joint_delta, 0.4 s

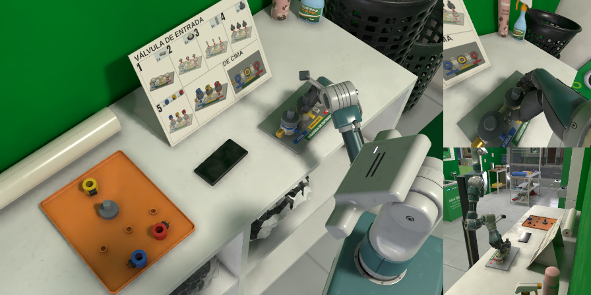R joints -8 21 57 110 12 -79 49, 317 -620 982, 42 1 -91, 2 -100 0, 40, tips 15 9 124, 16 84 126, 6 43 73, -10 41 63, -22 39 56. Torso joints 811. Base. Camera 147 392 2127, 23 -54 -81, -91 -41 1

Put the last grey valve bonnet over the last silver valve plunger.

R519546506539517414500481t500514501i499487500m500500502r500500503l501500503 B500500500
